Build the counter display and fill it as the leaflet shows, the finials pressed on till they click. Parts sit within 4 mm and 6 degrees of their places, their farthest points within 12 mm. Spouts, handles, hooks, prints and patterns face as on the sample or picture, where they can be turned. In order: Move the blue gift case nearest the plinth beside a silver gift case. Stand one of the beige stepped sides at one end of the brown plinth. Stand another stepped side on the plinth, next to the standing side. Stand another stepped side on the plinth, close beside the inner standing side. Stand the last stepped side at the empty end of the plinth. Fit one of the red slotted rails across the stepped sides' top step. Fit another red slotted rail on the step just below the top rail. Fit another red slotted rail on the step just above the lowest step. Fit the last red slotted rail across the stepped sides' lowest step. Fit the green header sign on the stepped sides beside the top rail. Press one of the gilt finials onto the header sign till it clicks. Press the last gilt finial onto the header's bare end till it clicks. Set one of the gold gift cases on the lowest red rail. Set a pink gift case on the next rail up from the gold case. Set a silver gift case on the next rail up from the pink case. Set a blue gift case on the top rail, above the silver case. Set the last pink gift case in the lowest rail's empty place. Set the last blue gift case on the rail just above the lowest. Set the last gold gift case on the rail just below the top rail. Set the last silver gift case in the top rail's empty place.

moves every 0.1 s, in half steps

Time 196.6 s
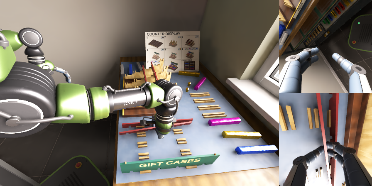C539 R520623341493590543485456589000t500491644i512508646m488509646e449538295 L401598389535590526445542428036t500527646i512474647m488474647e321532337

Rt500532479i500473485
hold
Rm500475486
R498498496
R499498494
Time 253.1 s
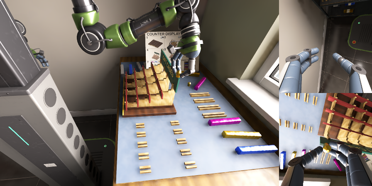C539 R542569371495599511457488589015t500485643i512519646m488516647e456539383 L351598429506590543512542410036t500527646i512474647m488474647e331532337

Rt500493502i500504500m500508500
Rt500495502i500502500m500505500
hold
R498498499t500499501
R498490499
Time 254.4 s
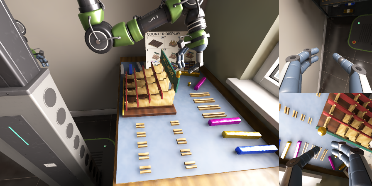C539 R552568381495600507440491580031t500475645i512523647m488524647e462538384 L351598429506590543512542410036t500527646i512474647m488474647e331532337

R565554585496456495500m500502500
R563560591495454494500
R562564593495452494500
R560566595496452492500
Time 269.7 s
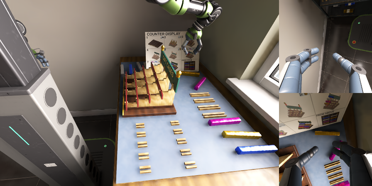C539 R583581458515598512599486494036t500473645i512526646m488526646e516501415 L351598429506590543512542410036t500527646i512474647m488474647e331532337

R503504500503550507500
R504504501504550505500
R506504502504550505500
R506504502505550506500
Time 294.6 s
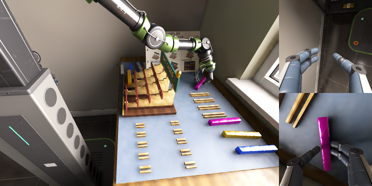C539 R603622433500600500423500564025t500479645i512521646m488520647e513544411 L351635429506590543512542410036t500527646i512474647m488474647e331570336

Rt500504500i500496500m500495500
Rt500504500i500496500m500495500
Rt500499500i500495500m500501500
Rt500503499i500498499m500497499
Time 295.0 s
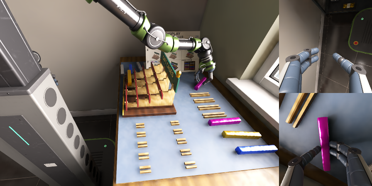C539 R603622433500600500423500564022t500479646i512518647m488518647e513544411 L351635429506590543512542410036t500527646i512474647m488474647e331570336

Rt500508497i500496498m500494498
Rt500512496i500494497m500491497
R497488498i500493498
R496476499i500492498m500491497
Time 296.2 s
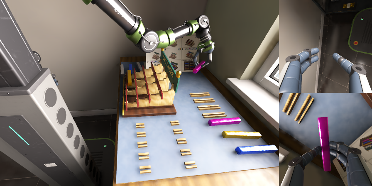C539 R595593443501600500422501563019t500482645i512518646m488517647e506549414 L351635429506590543512542410036t500527646i512474647m488474647e331570337

R457384553500498500500
R458384551
R457386553500496500500
R458386551
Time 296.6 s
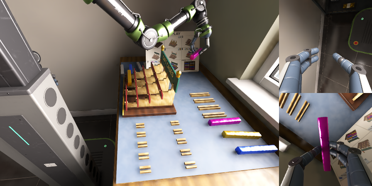C539 R589575452501600500421501562019t500482645i512518646m488517647e505547419 L351635429506590543512542410036t500527646i512474647m488474647e331570337

R462396547
R467410540500498503500
R475432529
R483454520
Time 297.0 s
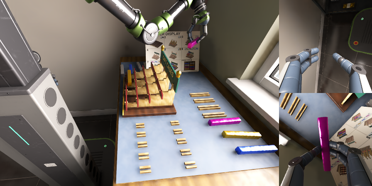C539 R584561459500600500421500561019t500482645i512518646m488517647e506543424 L351635429506590543512542410036t500527646i512474647m488474647e331570336

R490474510
hold
hold
R497496498
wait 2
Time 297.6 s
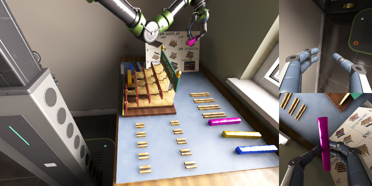C539 R583559460500600500420500561019t500482645i512518646m488517647e506542426 L351635429506590543512542410036t500527646i512474647m488474647e331570336

hold
B499500499
B494501491
B484503477
B473506460
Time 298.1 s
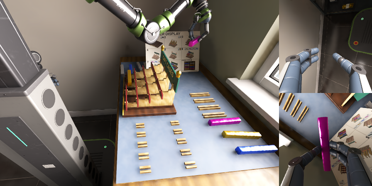C539 R586559453500600499422500563019t500482645i512518646m488517647e508542420 L353636429508590542509542409036t500527646i512474647m488474647e330570335

B464508446
B457510436
B453511430
B453512429
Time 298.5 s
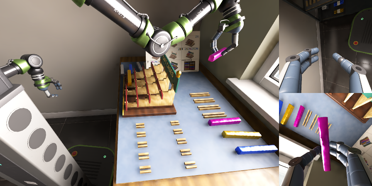C539 R597559397500600500435500576019t500482645i512518646m488517647e514542380 L364635416515590541493542410036t500527646i512474647m488474647e324569329

B456511433
B462509442
B470507454
B480504469
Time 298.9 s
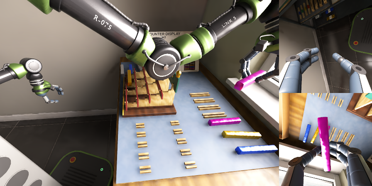C539 R597559345500600500449500586019t500482645i512518646m488517647e514542343 L371635403522590538477542412036t500527646i512474647m488474647e318570325

B491502486
L501502506
hold
hold
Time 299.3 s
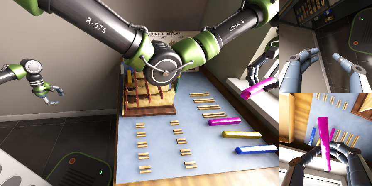C539 R597559339500600500451500587019t500482645i512518646m488517647e513542338 L372635402523590537475542413036t500527646i512474647m488474647e317570325

hold
hold
R490494500500498500500
R485492514500494500500
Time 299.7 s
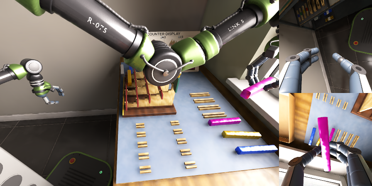C539 R597559338500600500451500587019t500482645i512518646m488517647e513542338 L372635402523590537475542413036t500527646i512474647m488474647e317570325

R476488534498488499500
R463482552497484498500
R447476571498476496500
R432470585496470495500
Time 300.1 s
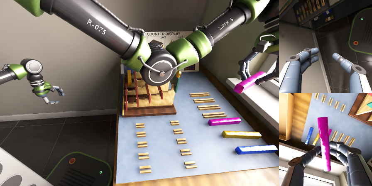C539 R592557346501600499444501583019t500482645i512518646m488517647e510545341 L372635402523590537475542413036t500527646i512474647m488474647e317570325

R423468595496466495500t500509497i500491497
R415468602496464495500
R413472605498462496500
R410476605498462496500
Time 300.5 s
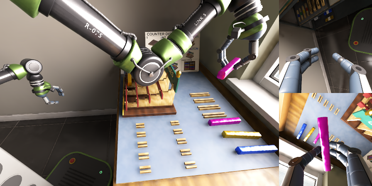C539 R582553359504600497431505572018t500482645i512518646m488517647e502550348 L372635402523590537475542413036t500527646i512474647m488474647e317570325

R407482603499462494500
R402486600499464494500
R399492597502464494500
R395498592501464496500
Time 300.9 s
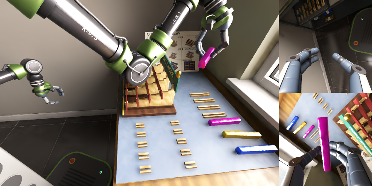C539 R565550378509600498416508554018t500482645i512518646m488517647e492555355 L372635402523590537475542413036t500527646i512474647m488474647e317570325

R393508591501464496500
R391514587502466497500
R391522584502468497500
R390530579502468497500
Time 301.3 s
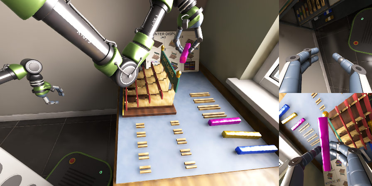C539 R550551391511599500408510538018t500482645i512518646m488517647e481560358 L372635402523590537475542413036t500527646i512474647m488474647e317570325

R391540574502470497500
R391548570501470498500
R391556567501472498500
R395560565500472500500
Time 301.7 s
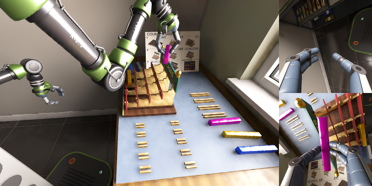C539 R530559405513599503403512520018t500482645i512518646m488517647e468566357 L372635402523590537475542413036t500527646i512474647m488474647e317570325

R397568562498474499500
R401574560498476499500
R402582558497476500500
R406586556496476499500
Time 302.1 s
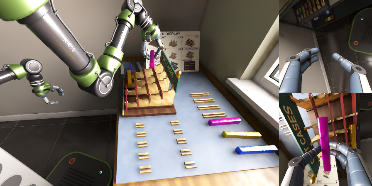C539 R514571415513599503401513506018t500482645i512518646m488517647e458570353 L372635402523590537475542413036t500527646i512474647m488474647e317570325

R410590554496478499500
R418590550496480499500
R431588542496484499500
R448580532498488499500
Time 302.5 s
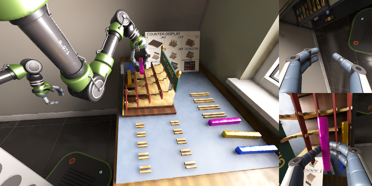C539 R501584423514599502401514496018t500482645i512518646m488517647e451572349 L372635402523590537475542413036t500527646i512474647m488474647e317570325

R467564518498492499500
R481546509
R493528503
hold
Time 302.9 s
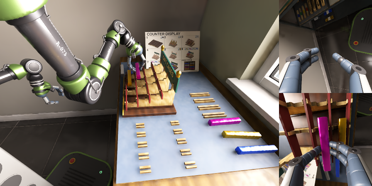C539 R496595426514599501401514491018t500482645i512518646m488517647e449573346 L372635402523590537475542413036t500527646i512474647m488474647e317570325

hold
hold
R500498497
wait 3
R501498498
hold
hold
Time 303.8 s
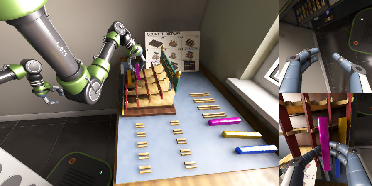C539 R496596426514599501401514491018t500482645i512518646m488517647e449573346 L372635402523590537475542413036t500527646i512474647m488474647e317570325

R500500500
R500502503496500499500
R500506507493500500500
R500508507493500500500
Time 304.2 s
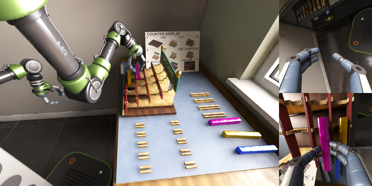C539 R496596427514599499401514490018t500482645i512518646m488517647e449573347 L372635402523590537475542413036t500527646i512474647m488474647e317570325

R501512506
R500514500
R500514500
R500514497t500508498i500491496
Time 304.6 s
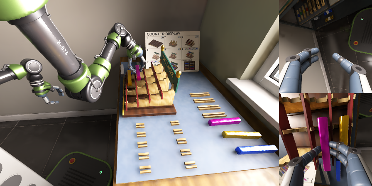C539 R496599428514599498401514490018t500482645i512517646m488517647e449573348 L372635402523590537475542413036t500527646i512474647m488474647e317570325

R500514497
R500514497
R498514499
R498510499
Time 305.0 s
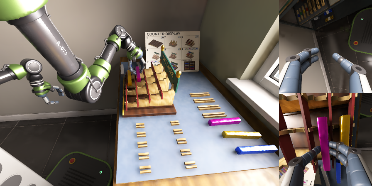C539 R496601428514599498401514490019t500481646i512516646m488516646e449573348 L372635402523590537475542413036t500527646i512474647m488474647e317570325

hold
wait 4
Rt500505498i500496499m500497499
Rt500501500i500499500m500500501
Rt500499500i500502500m500502500
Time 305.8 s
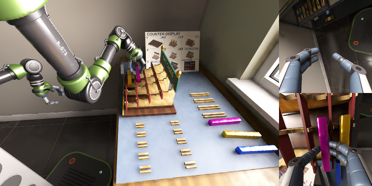C539 R496602428514599498401514490020t500480646i512517646m488517647e449573347 L372635402523590537475542413036t500527646i512474647m488474647e317570325

Rt500497500i500503500m500503500
hold
hold
R500500497m500502500
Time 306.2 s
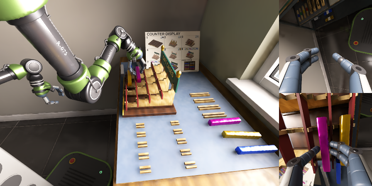C539 R496602428514599498401514490025t500477646i512520646m488518646e449573347 L372635402523590537475542413036t500527646i512474647m488474647e317570325

Rm500503500
R500494497 L503498500500498500500
R497484498 L508494503500496500500
R501466498 L519488508497488500500
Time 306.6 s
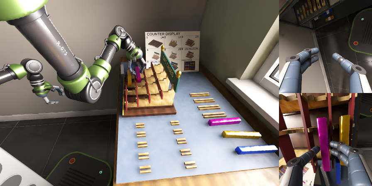C539 R496601427514599498401514490026t500477646i512520646m488521646e449573347 L372635403523590537476542412036t500527646i512474647m488474647e317570326

R508444496m500500501 L534480514496480499500
R527424490m500501500 L548472522493470500500
R550410484500500503500i500501500 L562464530491462499500
R572402478501502506500i500502501m500501500 L572458537491456499500
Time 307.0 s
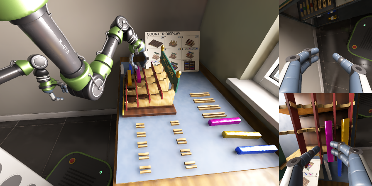C539 R501589426513599498401513490027t500477646i512520646m488521646e451572350 L380631407516591537492539408036t500527646i512474647m488474647e319572333

R589400472500502507500 L578454538491452499500
R595400470501502508500 L579454541491452499500
R601404469503502507500 L579452541491450499500
R604406468503502507500 L578450546492450497500
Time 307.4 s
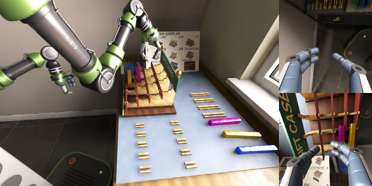C539 R517573422509600499401509492028t500477646i512522647m488522646e459568357 L393623414507593536517534408036t500527646i512474647m488474647e327576345

R604408468501502506500 L578448548494450498500
R606412468501502506500 L579448551493450500500
R608414469501502506500 L578444553492450501500
R611418468501502506500 L578442556490452500500
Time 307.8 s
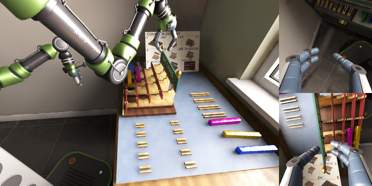C539 R534559418505600499400505493028t500477646i512522647m488522646e472561364 L406615423497595532543530415036t500527646i512474647m488474647e339577358

R611418468503502507500 L576440559490452500500
R606424468503502507500 L575440561487452501500
R597432471501502506500 L575440563486452500500
R579446475 L574442565487452498500
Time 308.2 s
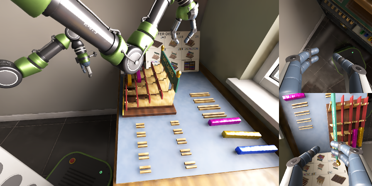C539 R551548413501600500400501494028t500477646i512522647m488522646e487552368 L418606433489597523564525427036t500527646i512474647m488474647e353574372

R554460482500502503500 L575446568488452496500
R533474489 L575450568489452495500
L576454566489452492500
L576460566490452490500
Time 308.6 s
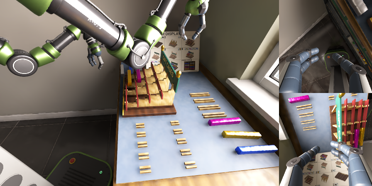C539 R558544412500600500400500495028t500477646i512522647m488522646e493547368 L431598444486598513582519446036t500527646i512474647m488474647e365567385

L576464566491452489500
R497496498 L576466566493452490500
L576468566494452488500
L577472565495450489500
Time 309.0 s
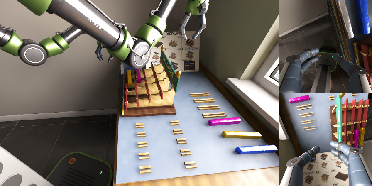C539 R558544412500600500400500495028t500477646i512522647m488522646e493547368 L443593455489599505595512470036t500527646i512474647m488474647e374559395

R497498498 L577474565496450488500
L577476565498452486500
L575476563499452487500
L570480557499456487500
